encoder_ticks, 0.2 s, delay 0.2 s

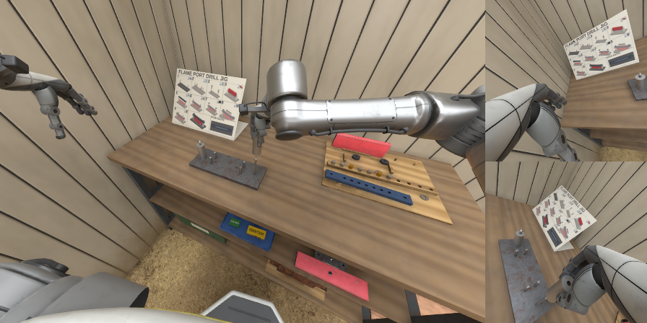R joints 92 38 -74 121 60 -80 82, 573 77 196, 0 1 -100, 91 40 1, 23, tips 15 29 134, 25 68 136, 7 67 135, -11 47 60. L joints -10 81 49 130 78 -102 45, 415 561 284, 0 0 -100, -94 -35 0, 104, tips 9 10 133, 25 -112 135, 6 -113 135, -11 -113 131. Torso joints 663. Base. Camera 134 22 516, 70 17 -69, 24 -97 0
3097,2478,1212,3423,2732,1140,2984,23,15,29,134,25,68,136,7,67,135,-11,47,60,1930,2967,2607,3524,2938,892,2566,104,9,10,133,25,-112,135,6,-113,135,-11,-113,131,663,0,0,2048

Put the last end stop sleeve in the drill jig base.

3074,2471,1196,3426,2700,1146,2993,8,14,50,128,24,57,132,7,59,132,-11,46,61,1930,2967,2607,3525,2938,891,2566,104,9,10,133,25,-112,135,6,-113,135,-11,-113,131,663,0,0,2048
